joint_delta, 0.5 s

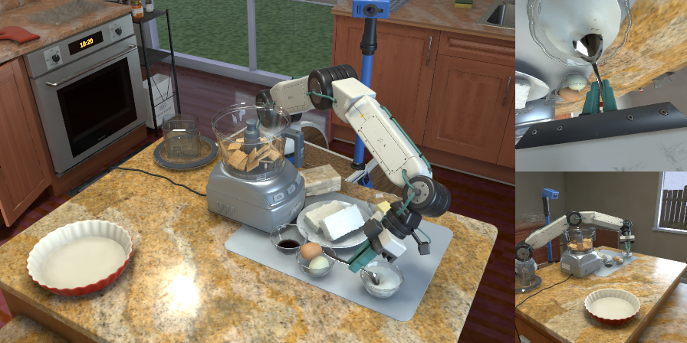R joints -62 53 52 -40 86 116, 717 578 1001, 50 -42 -76, 71 70 8, 7. Camera 1534 1024 1858, -62 -56 -55, -65 76 -3

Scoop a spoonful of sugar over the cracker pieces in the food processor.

R536463546633411470493
